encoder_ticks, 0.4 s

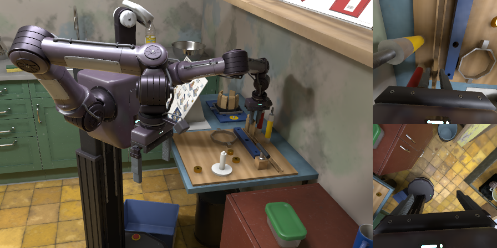R joints -5 143 24 108 -81 54 128, 406 -312 337, 0 0 -100, 0 -100 0, 110. L joints 111 4 105 96 66 21 -57, 360 565 97, -6 6 -100, -70 -72 0, 23. Torso joints 719. Base. Camera 850 -908 842, -45 77 -46, 85 53 5
1986,3677,2326,3278,1131,2660,3502,110,3307,2099,3246,3143,2803,2291,1402,23,719,0,0,2048

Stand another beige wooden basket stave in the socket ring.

1986,3677,2326,3278,1131,2660,3502,110,3304,2100,3249,3143,2801,2287,1402,0,719,0,0,2048
